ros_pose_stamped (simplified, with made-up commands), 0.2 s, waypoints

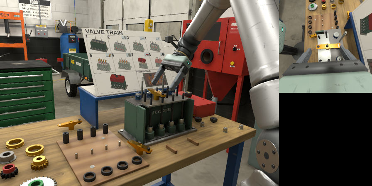R 533 -142 198, -1 62 -79, 100 0 -1, 98. Base. Camera -55 367 366, 80 -54 -26, -55 -83 4
pose: {position: {x: 0.5327, y: -0.1417, z: 0.1984}, orientation: {x: -0.671, y: -0.666, z: -0.227, w: 0.233}}
gripper: {position: 0.0977}
base: {forward: 0.0000, left: 0.0000, turn_left: 0.000}

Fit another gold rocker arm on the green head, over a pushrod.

pose: {position: {x: 0.5132, y: -0.1650, z: 0.2211}, orientation: {x: -0.700, y: -0.660, z: -0.187, w: 0.201}}
gripper: {position: 0.0847}
base: {forward: 0.0000, left: -0.0004, turn_left: 0.000}
